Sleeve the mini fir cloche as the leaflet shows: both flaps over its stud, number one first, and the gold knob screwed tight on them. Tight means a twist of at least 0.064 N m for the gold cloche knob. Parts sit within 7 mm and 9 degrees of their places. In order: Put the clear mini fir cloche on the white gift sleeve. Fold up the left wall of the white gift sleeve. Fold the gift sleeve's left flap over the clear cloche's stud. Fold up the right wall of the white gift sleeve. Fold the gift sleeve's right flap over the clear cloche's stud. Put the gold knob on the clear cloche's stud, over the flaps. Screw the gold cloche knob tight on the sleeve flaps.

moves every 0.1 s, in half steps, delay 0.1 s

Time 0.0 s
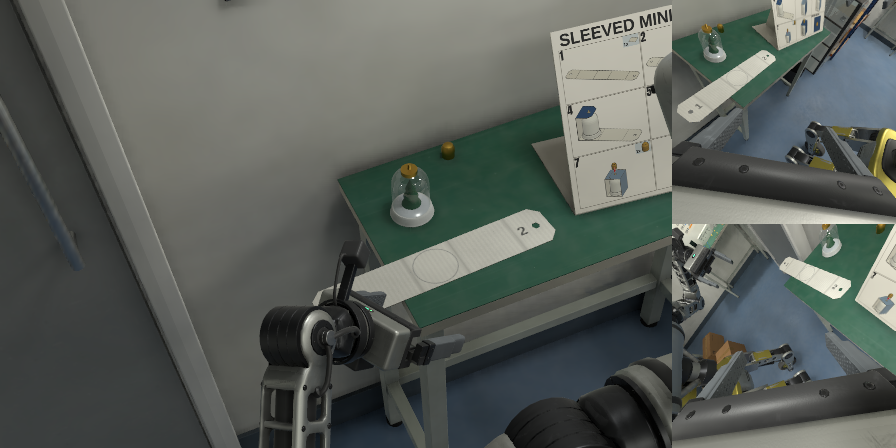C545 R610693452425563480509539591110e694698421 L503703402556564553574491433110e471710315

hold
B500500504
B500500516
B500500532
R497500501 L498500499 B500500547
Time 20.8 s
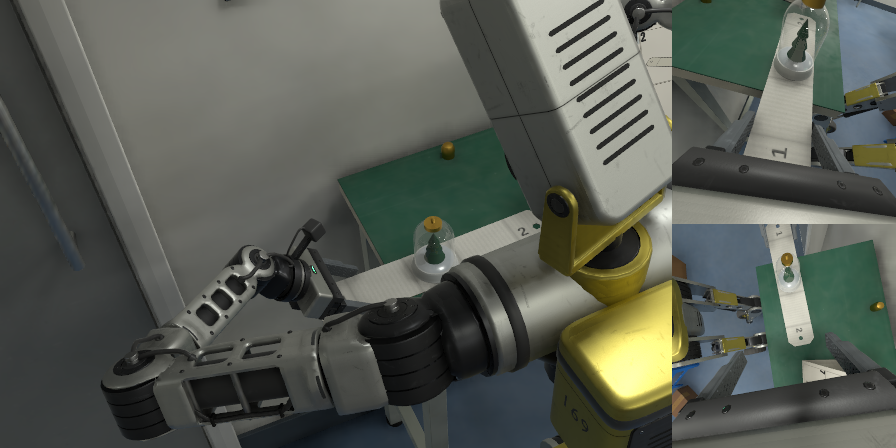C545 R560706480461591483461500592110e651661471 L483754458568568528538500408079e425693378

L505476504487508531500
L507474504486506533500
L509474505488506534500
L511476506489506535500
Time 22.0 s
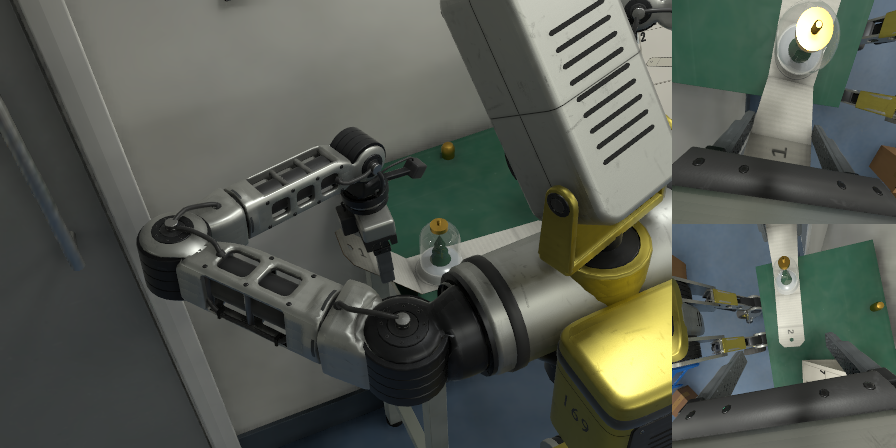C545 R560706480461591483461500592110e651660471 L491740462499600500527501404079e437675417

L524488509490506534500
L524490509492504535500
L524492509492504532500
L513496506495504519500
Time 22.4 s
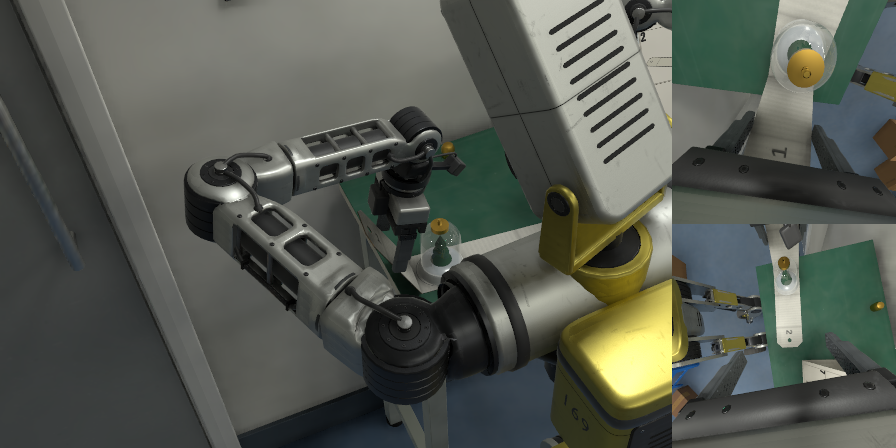C545 R560706480461591483461500592110e651661471 L496737464472596494523501403079e450669431

L506500502498502506519
hold
hold
hold
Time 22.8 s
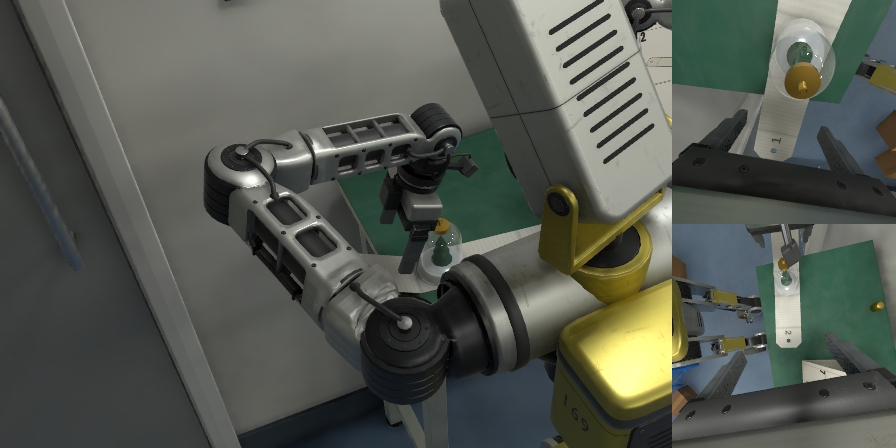C545 R560706480461591483461500592110e651661471 L496737465469595493523500403098e452669433

L498502499501500496500
L487504497503500484500
L475504495506500471500
L469504493509500464500
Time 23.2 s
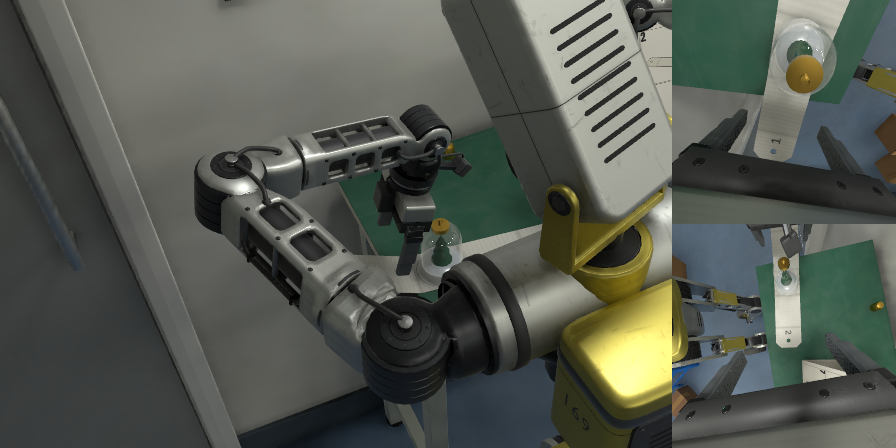C545 R560706480461590483461500592110e651661471 L494738464480598495523500403098e445670427

L469504493509500461500
L469504493508500462500
L469504493509500464500
L472504493509500464500
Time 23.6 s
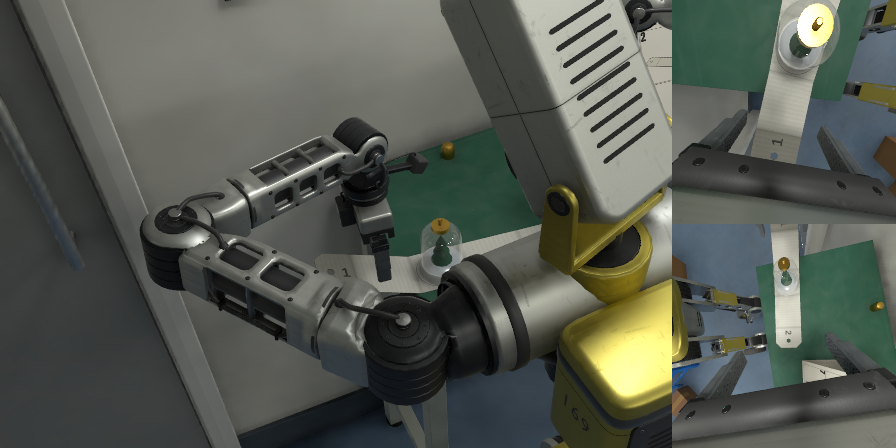C545 R560706480461590483461500592110e651661471 L487738463509600502523500403098e432676410

L471502494508500462500
L469502493508500462500
L469502493509500464500
L469500493509500464500
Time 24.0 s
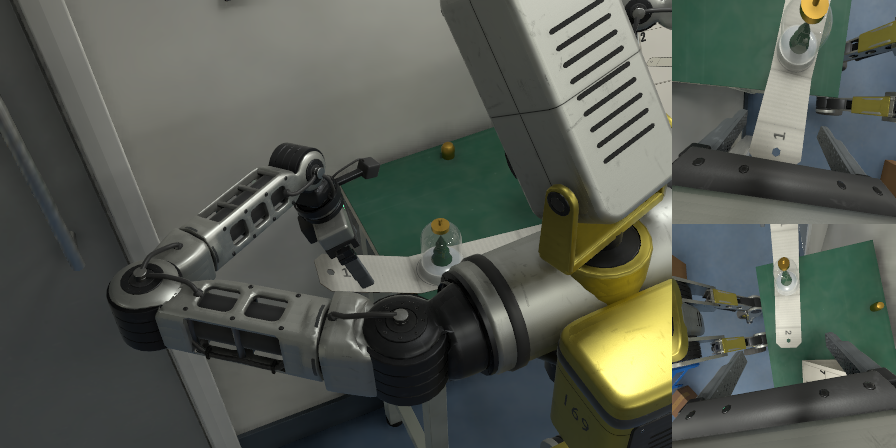C545 R560706480461590483461500592110e651661471 L481739461536593509523500403098e426681393

L469500493508500462500
L469500493508500462500
L469498493509500464500
L468496492509500464500
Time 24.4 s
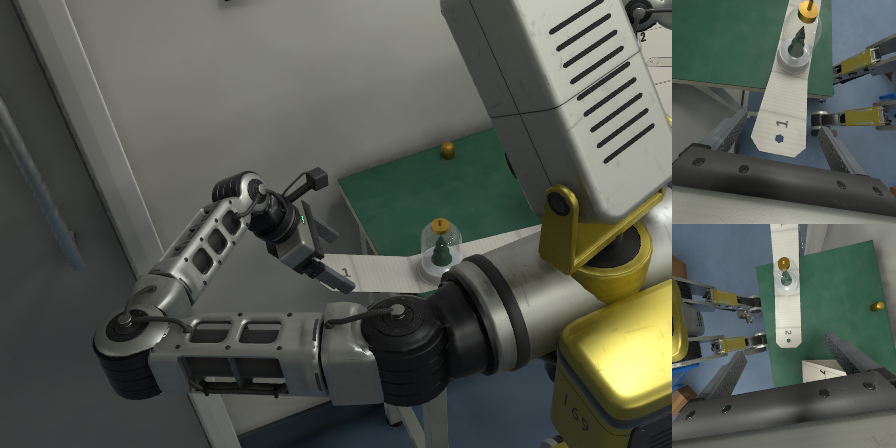C545 R560706480461590483461500592110e651661471 L474739459560579514523500403098e425686382

L467498493508500462500
L467498493508502462500
L469496493508502465500
L483498496507500479500
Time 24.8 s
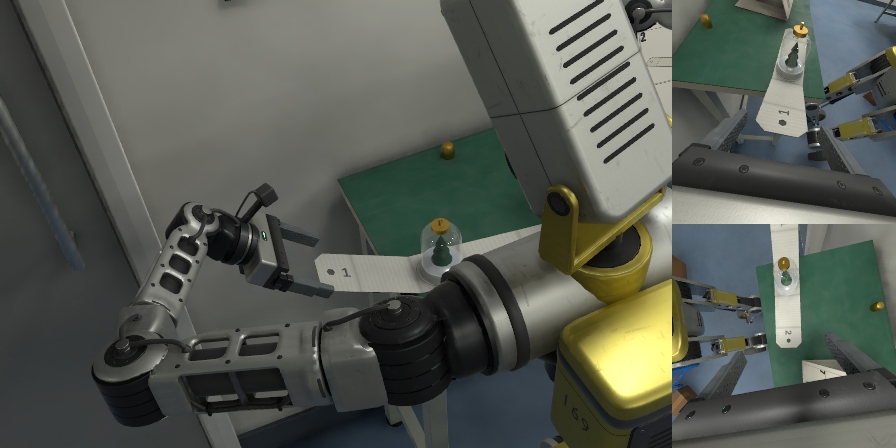C545 R560706480461590483461500592110e651661471 L467738458579559518522500403098e425689378

L496500499
hold
hold
L500500500498500499500
hold
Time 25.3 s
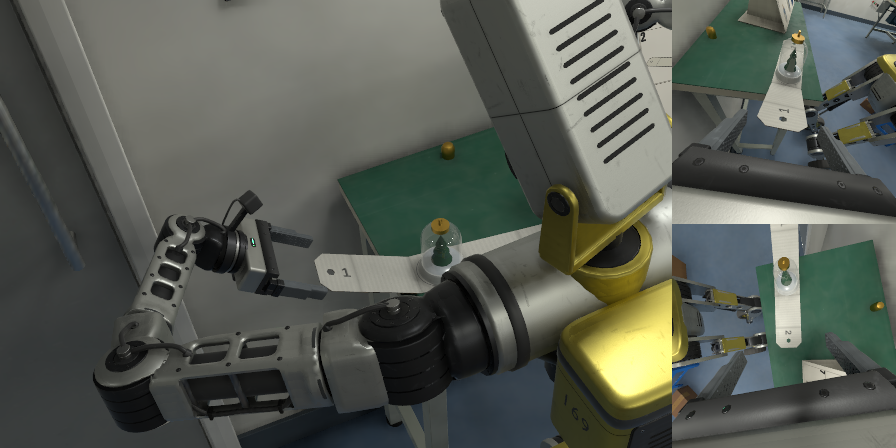C545 R560706480461591483461500592110e651661471 L466738458581556519523500403098e425690377

L500500500500500500500
hold
L503502500500500500503
L513512503
L525522508500500500497
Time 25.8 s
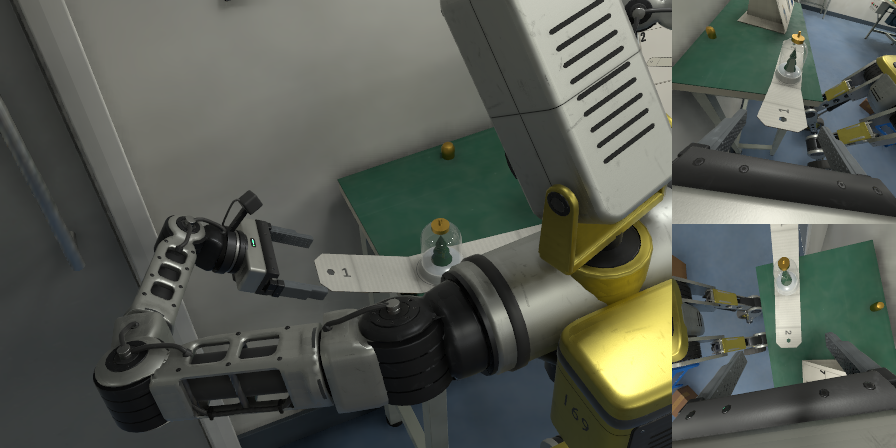C545 R560706480461591483461500592110e651661471 L467739458581556519523500403101e425690378

L528522507e500500516
L523518506e500498513
L513508503500500500497e501502506
hold
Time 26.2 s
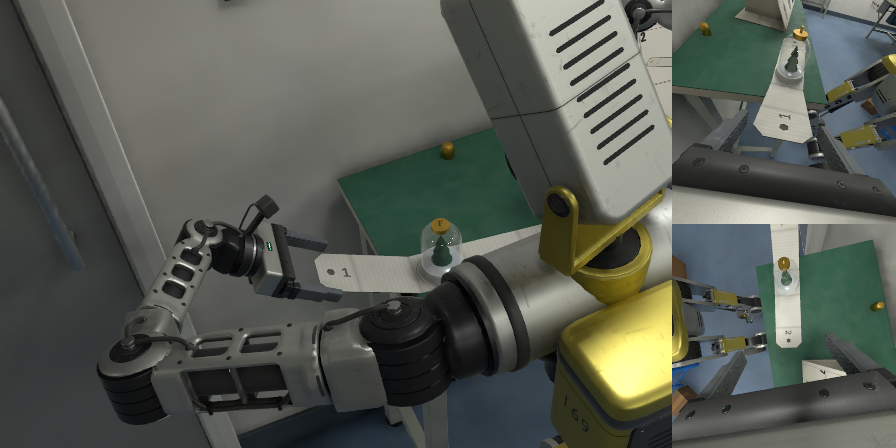C545 R560706480461591483461500592110e651661471 L472743459581556519522500403093e425691380

L500500500
L500500500500500500497
hold
L500500500500500500497
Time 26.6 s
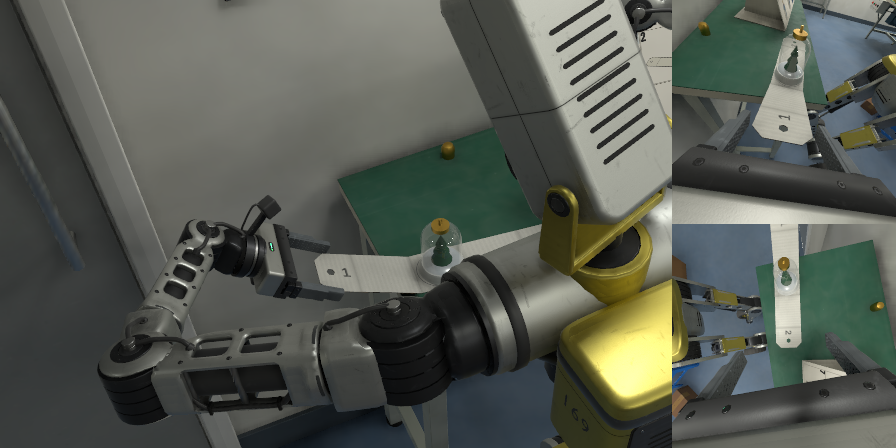C545 R560706480461591483461500592110e651661471 L472742459581556519522500403090e425691380

hold
L500500500500500500497
hold
L500500500500500500497
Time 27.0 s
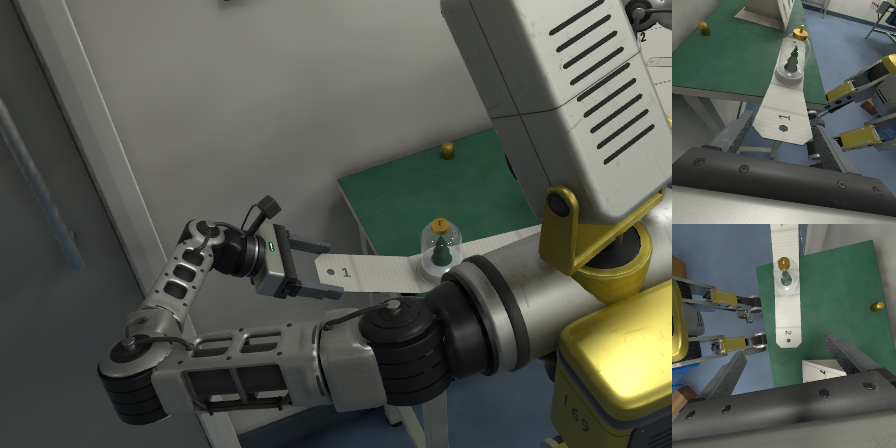C545 R560706480461591483461500592110e651661471 L472743459581556519522500403084e425691380

hold
L500500500500500500497
hold
L500500500500500500497
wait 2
L503492503497500513500
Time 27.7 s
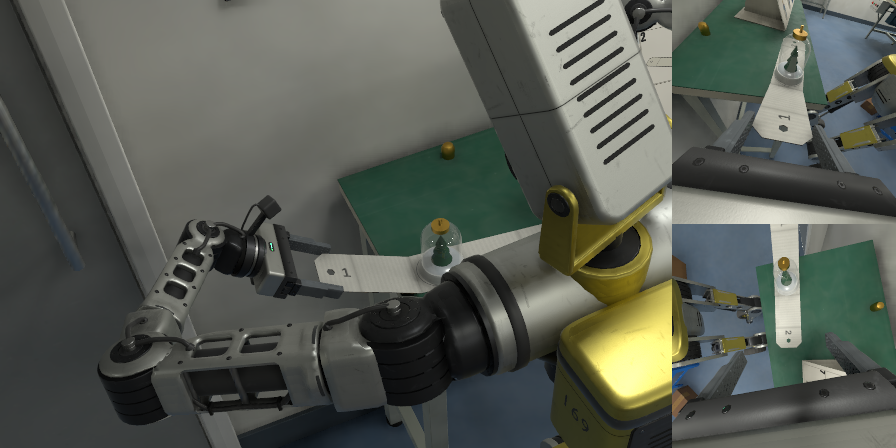C545 R560706480461591483461500592110e651661471 L472743459581556519522500403079e425691380

L506484505495500525500
L512476505493500531500
L515474504492500535500
L517474504491500539500
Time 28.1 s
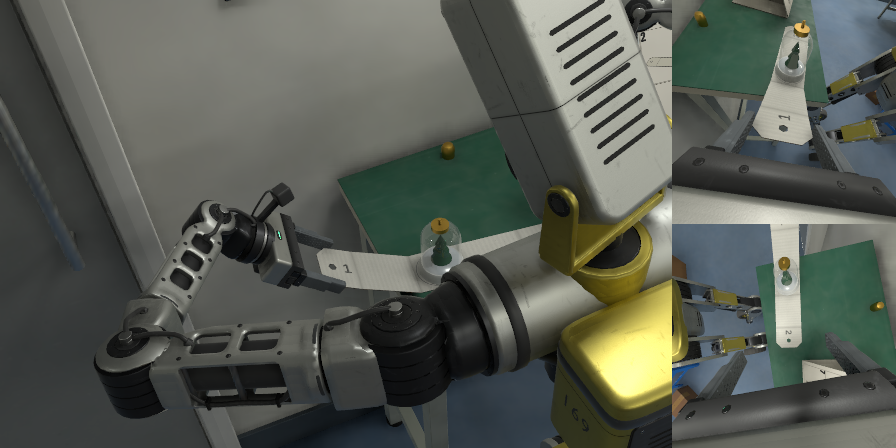C545 R560706480461591483461500592110e651661471 L474739460570570516522500403079e425686382

L517476504491500539500
L520476504492500538500
L522478505491500536500
L523480506489500538500
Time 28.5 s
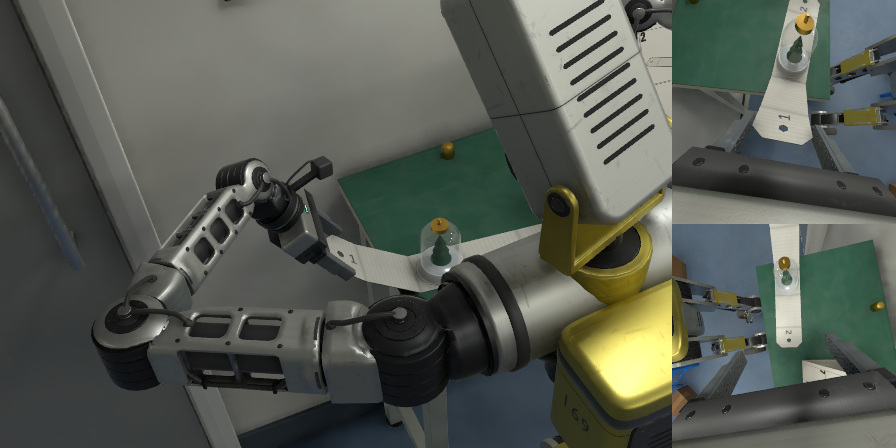C545 R560706480461591483461500592110e651661471 L478733461546588511522501403079e425680390

L525480505489500538500
L525482505492500538500
L526484506491500536500
L528484507491502536500e536456573
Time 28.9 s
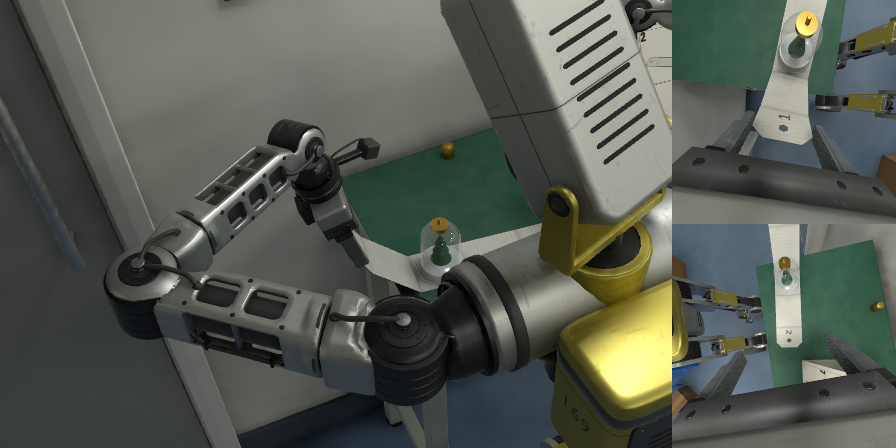C545 R560706480461591483461500592110e651661471 L483729462519598505523501403079e430673404

L528486507491502536500
L529490506491500536500
L529492506491500536500
L529492506491500536500
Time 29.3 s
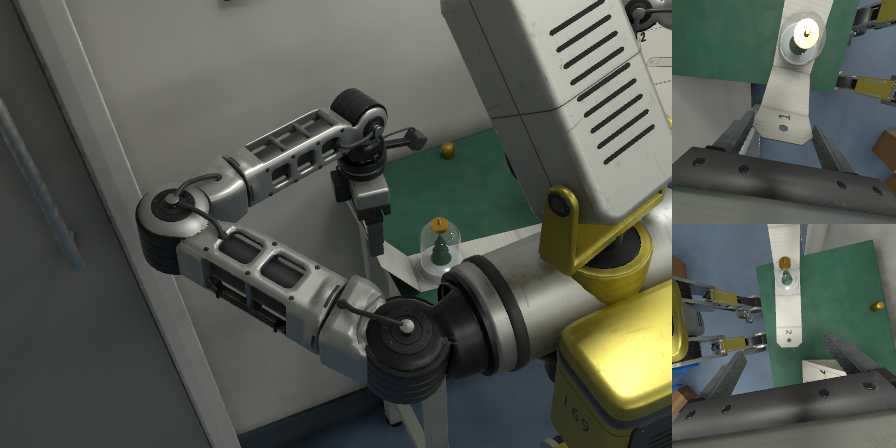C545 R560706480461591483461500592110e651661471 L489726463491600498522501403079e441664420

L531494507492500535500
L533498507493500521500
L538502508
L538506508503502487500
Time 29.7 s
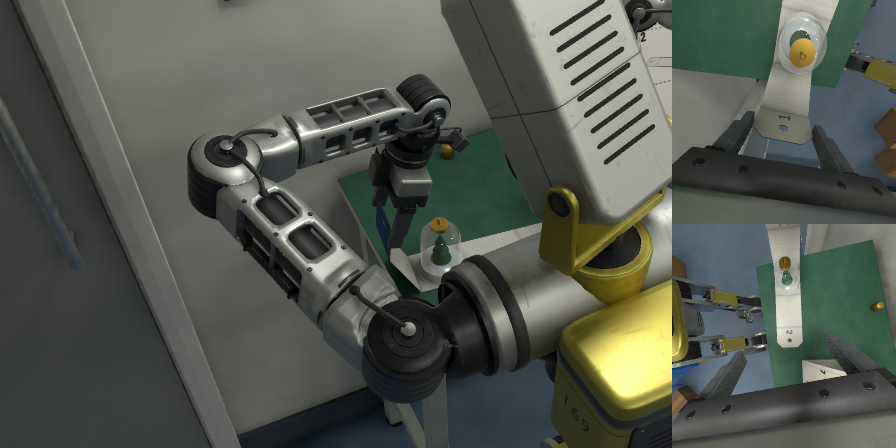C545 R560706480461591483461500592110e651661471 L495724465470595493523500403080e452661431

L535508508506500474500
L528510507508500465500
L523512506508500462500
L519510505508500462500
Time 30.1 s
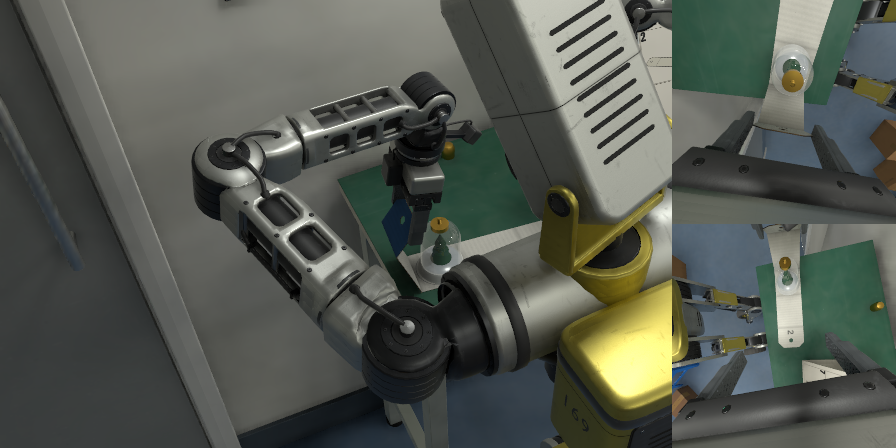C545 R560706480461591483461500592110e651661471 L502726466489599497522500402080e447666428

L515510504509500464500
L509510502511500462500
L506510502511500462500
L500508503509500464500
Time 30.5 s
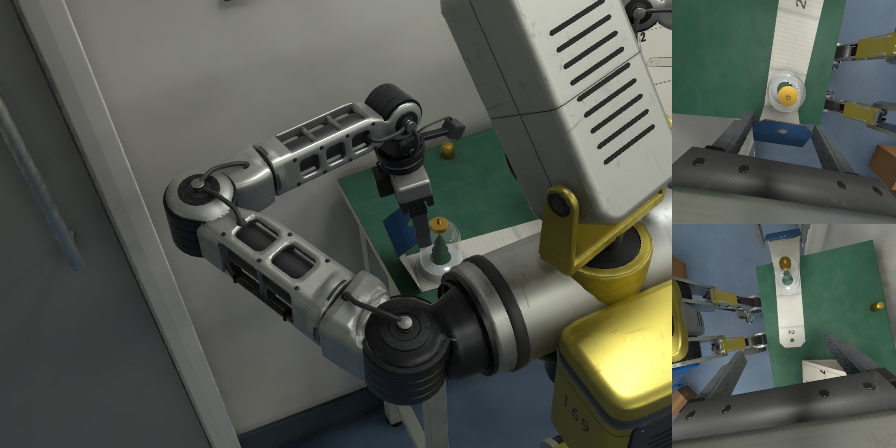C545 R560706480461590483461500592110e651661471 L505728467517599503522499402080e438674419

L499506502509500464500
L496504502512498463500
L493504499510498466500
L480514496
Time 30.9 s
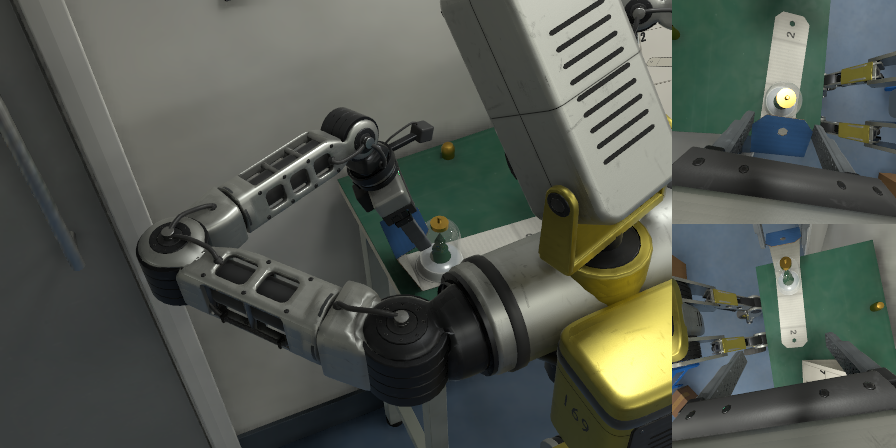C545 R560706480461590483461500592110e651661471 L505729467543590510522500403080e431681408

L467526493500500500500e486508470
L461536491499500507500e492498481
L458544491500500510500e492502481
L462550492498500512500e494512485
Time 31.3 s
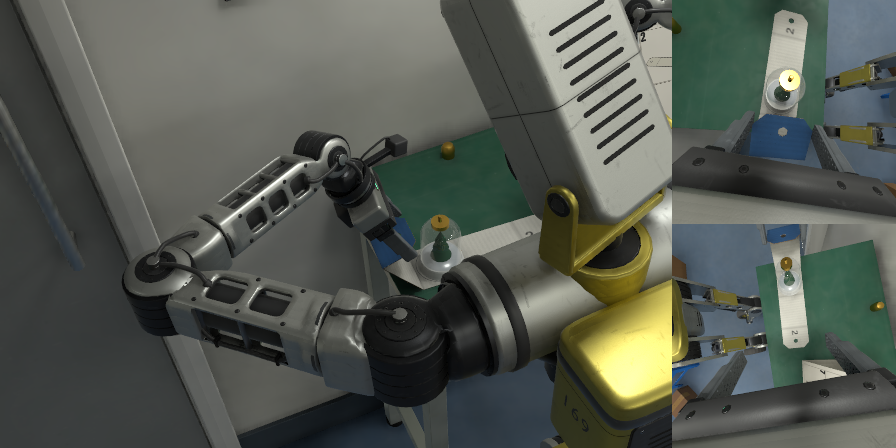C545 R560706480461591483461500592110e651661471 L498735465544589509522499402079e429683402

L468554495498498512500
L475558495498500512500
L481560498498500512500
L488550498498500509500
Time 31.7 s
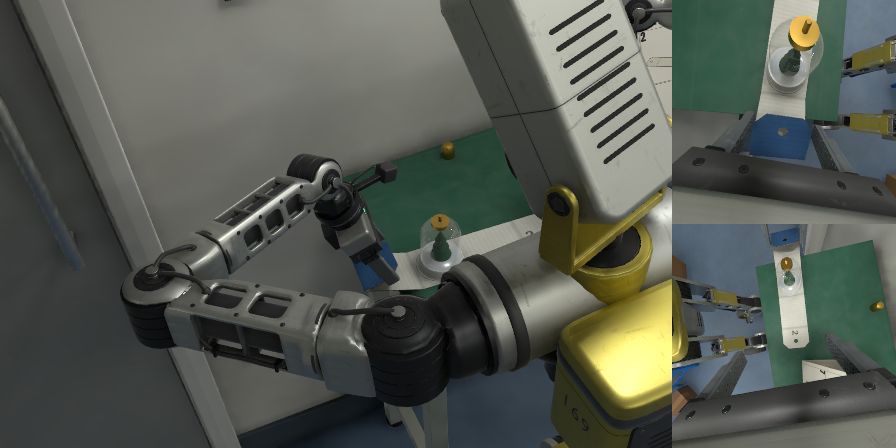C545 R560706480461591483461500592110e651661471 L491747464537593508522500402079e429687402

L494536498499500507500
L498520499
L500504500
L503482500500500497500
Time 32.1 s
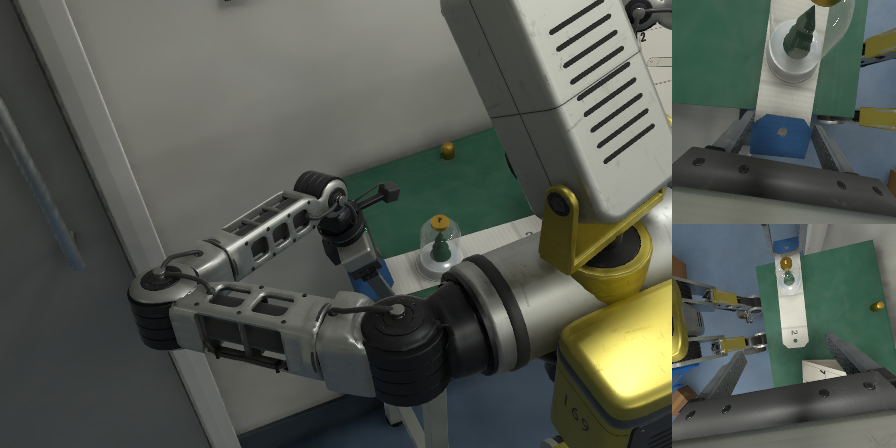C545 R560706480461591483461500592110e651661471 L490754464533594507522500402079e430688403

L504462501502500494500
L512448502504500493500
L519440505503500490500
L529436509502500488500
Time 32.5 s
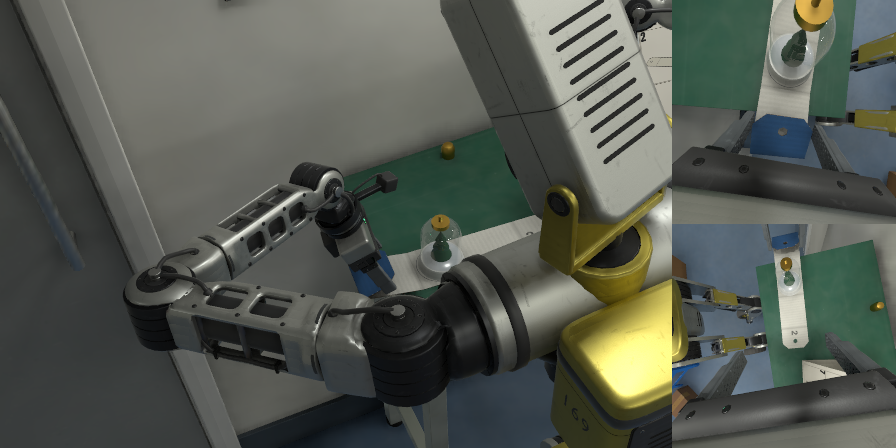C545 R560706480461591483461500592110e651661471 L492745464537592509522500402079e429685402

L535440508502500488500
L544448510503500490500e506482518
L546456510503500490500e509484523
L544466510503500490500e509490520
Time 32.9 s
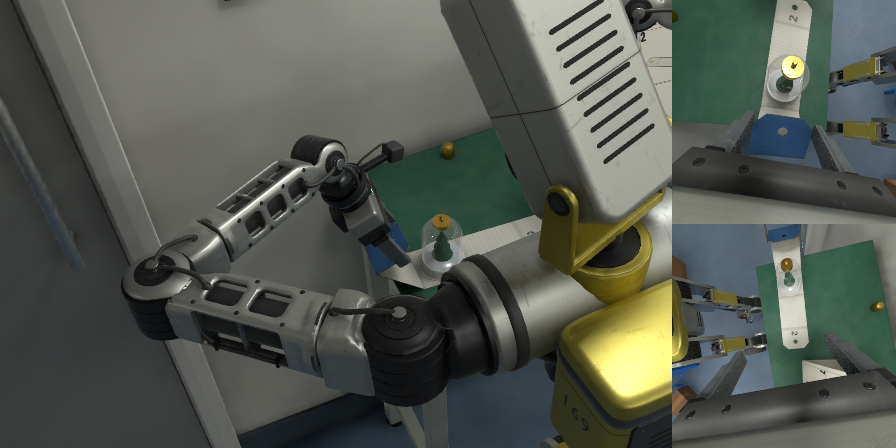C545 R560706480461591483461500592110e651661471 L500733466544589510522500402079e430682405

L535478508502500491500
L522488505
hold
hold
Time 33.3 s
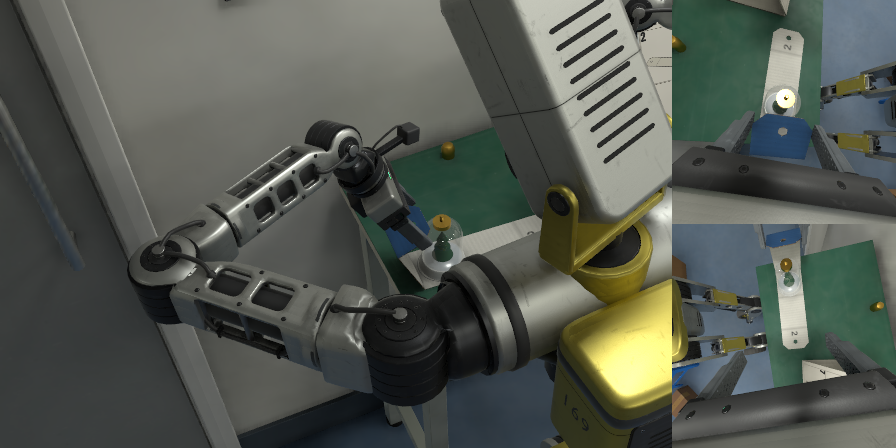C545 R560706480461591483461500592110e651661471 L506729467548587511522500402079e431681408

hold
hold
L516496508496500499500
L536492516494500498500
L546492520496500499500
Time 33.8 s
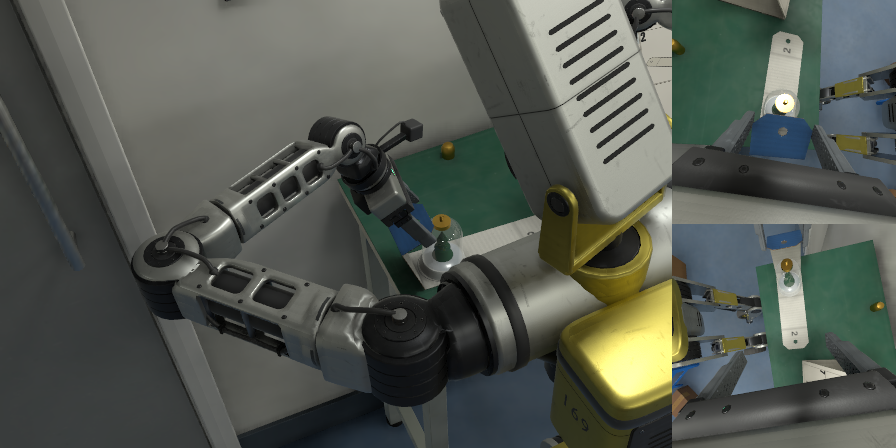C545 R560706480461591483461500592110e651661471 L510728469549587509522497402079e433681412

L546496517499500502500
L530504511497498510500
L513510506493498521500
L504510501493500528500
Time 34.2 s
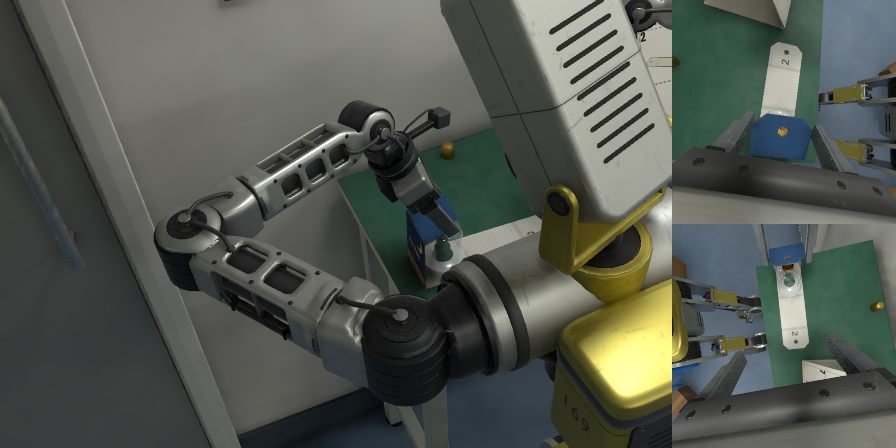C545 R560706480461591483461500592110e651661471 L516728472542590506523496403079e439679420

L500510500493500528500
L498512499493500528500
L497512500491500529500
L497512500490500528500
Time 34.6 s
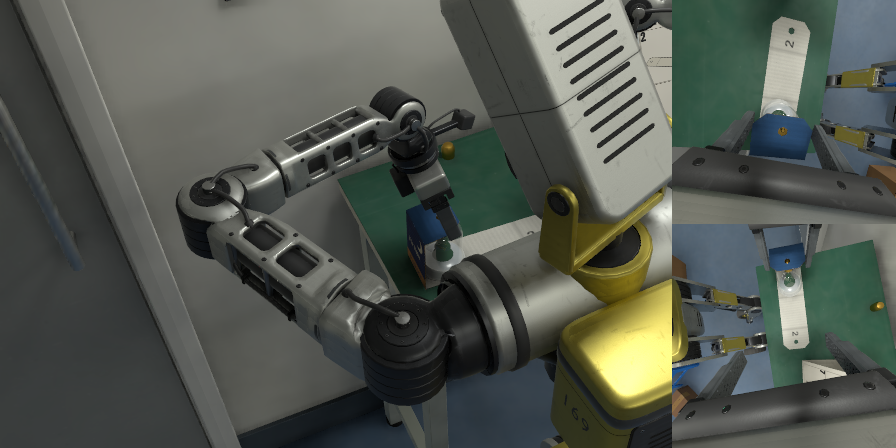C545 R560706480461591483461500592110e651661471 L516731471522597500524495403079e446674428

L496512499492500525500
L497506497496500515500
L498502499498500506513
hold
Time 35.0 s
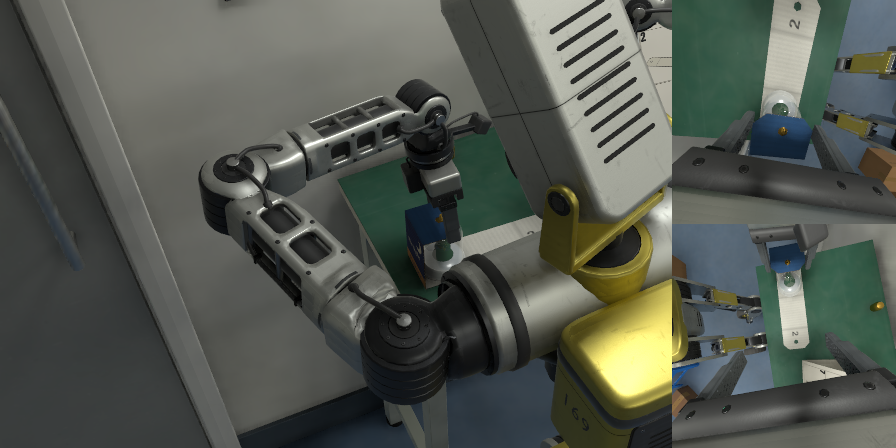C545 R560706480461591483461500592110e651661471 L516732471511599496525494403093e451672432

hold
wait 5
R487524500499502507497 L493474499
R473552498496504515493 L483448496501500498500
R463574495492506522500 L459440484504500493500e459470456
